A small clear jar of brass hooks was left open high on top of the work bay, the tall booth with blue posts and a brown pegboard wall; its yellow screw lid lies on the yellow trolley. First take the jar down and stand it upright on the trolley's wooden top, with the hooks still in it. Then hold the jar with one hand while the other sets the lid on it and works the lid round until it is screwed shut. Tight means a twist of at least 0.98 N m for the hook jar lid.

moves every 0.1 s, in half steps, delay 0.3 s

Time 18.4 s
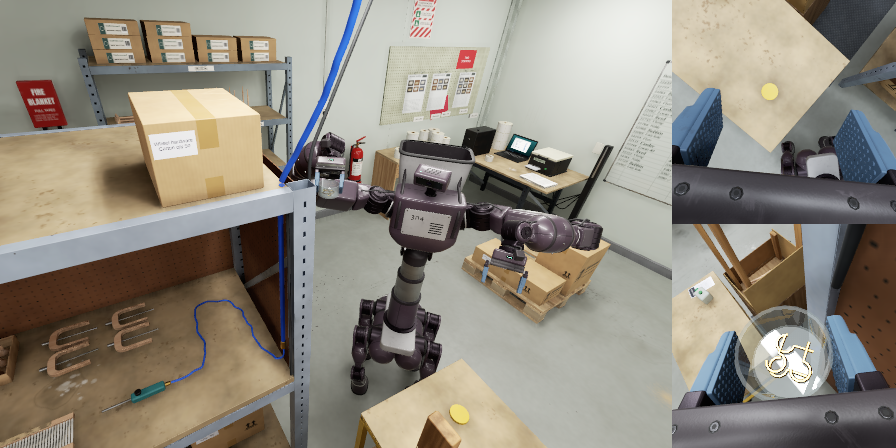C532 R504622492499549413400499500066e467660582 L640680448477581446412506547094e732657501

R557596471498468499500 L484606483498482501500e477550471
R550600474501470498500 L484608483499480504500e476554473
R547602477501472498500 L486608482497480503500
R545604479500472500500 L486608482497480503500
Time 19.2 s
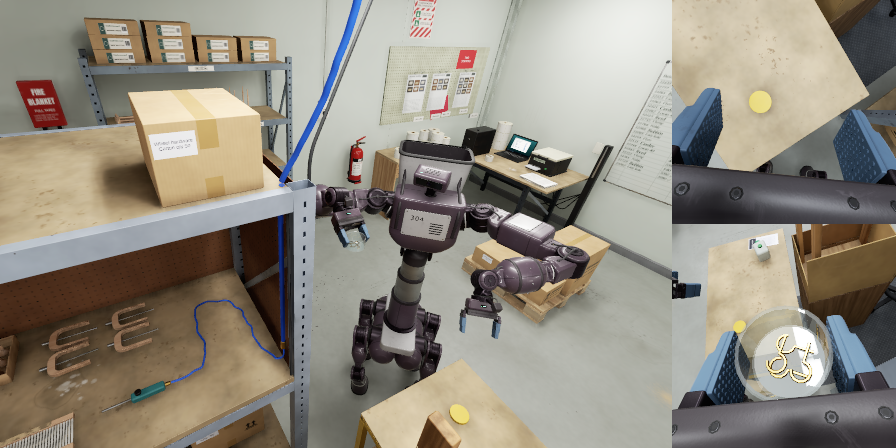C532 R529664479540549422411500454066e465686574 L634727441491578439402503519094e722679490

R544600472500486500500 L485594486497482503500
R543602468500488500500 L487586488497486503500
R544598466500492500500 L490570489498488501500
R543598468500492500500 L492560492499488502500
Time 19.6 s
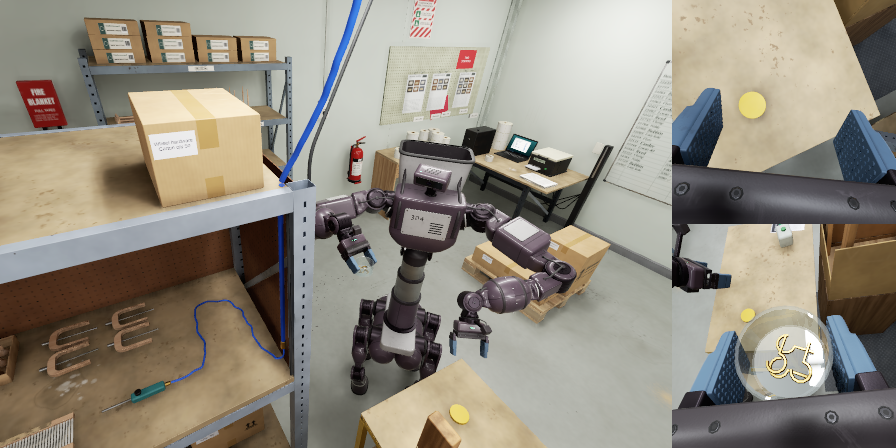C532 R538686473552549429419500441066e468700570 L630750437498577437400501504094e714693485

R542598467500492500500 L494544492499492502500
R542598467500494500500 L495532495500494500500
R543600468500494500500 L499516498
R543600468500494500500
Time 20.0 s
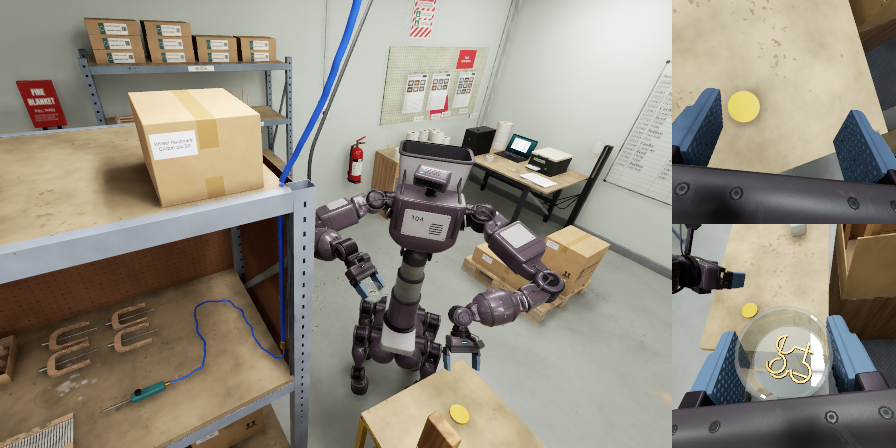C532 R548707466556549433424500435066e473714564 L628764435503577436400500495094e708705485

R542598465500492500500
R542598465500492500500 L500500500
R543598468500494500500
R545598468500496500500
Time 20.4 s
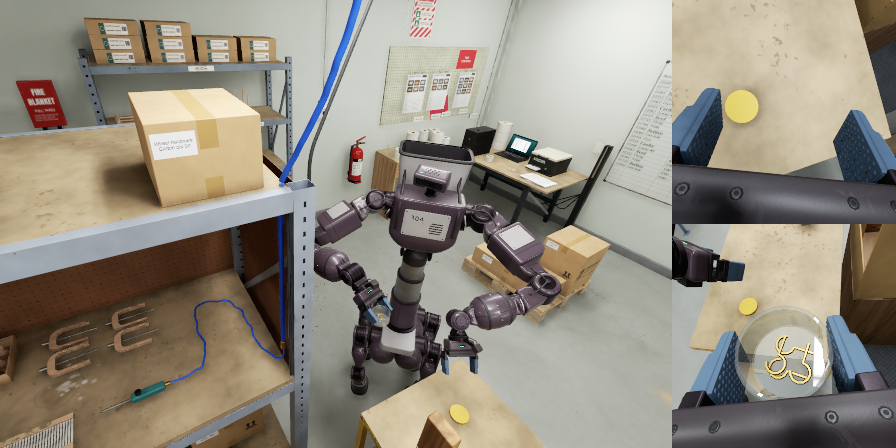C532 R557728458560549436427500431066e481727559 L628767434504577436400500493094e706708485

R545596468
R547592469
R547584471500504500500
R544574474500508500500
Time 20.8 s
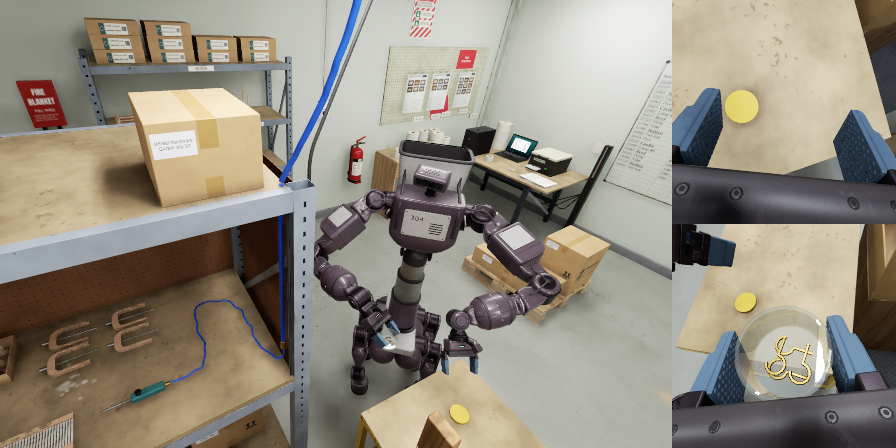C532 R567750451563549440431500428066e491737554 L628767434504577436400500493094e706708485

R539562479500508500500
R531550483500506500500
R524538488500506500500
R517528490
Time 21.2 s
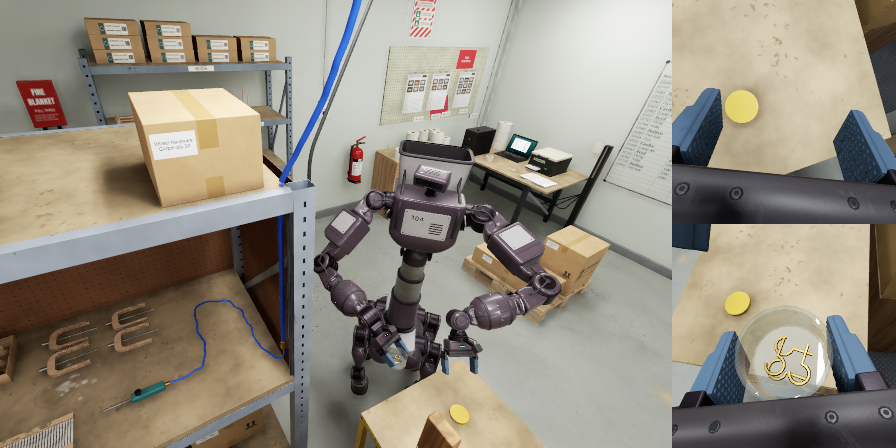C532 R577767445561549438429500430066e502746549 L628767434504577436400500493094e706708485

R510514494
hold
hold
hold
